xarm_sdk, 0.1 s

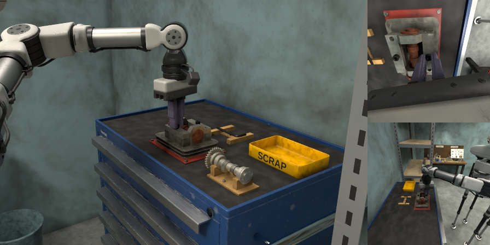R 730 -93 1041, 0 -1 -100, -98 21 -1, 12. Base. Camera -35 -618 1357, 79 52 -32, 55 -84 -1
arm.set_servo_cartesian([729.5, -93.5, 1041.0, -179.7, -0.5, -102.1])
arm.set_gripper_position(92)
base.move(0.0, 0.0, 0.0)

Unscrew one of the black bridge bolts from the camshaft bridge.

arm.set_servo_cartesian([728.9, -94.2, 1041.0, -180.4, -0.5, -76.1])
arm.set_gripper_position(208)
base.move(0.1, 0.1, 0.0)
